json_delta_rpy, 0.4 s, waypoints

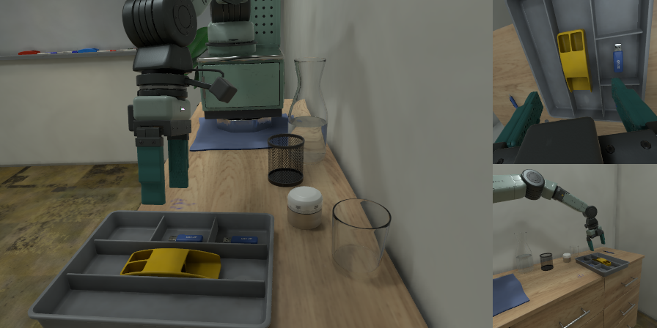R 705 -86 139, 29 -2 -96, -95 8 -29, 94. Camera 1125 42 361, -91 -3 -41, -2 100 -4

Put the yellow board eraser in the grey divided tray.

{"arm": {"position": {"x": -0.7, "y": -0.2, "z": 3.3}, "rotation": {"roll": -0.2, "pitch": 0.2, "yaw": 0.0}}}
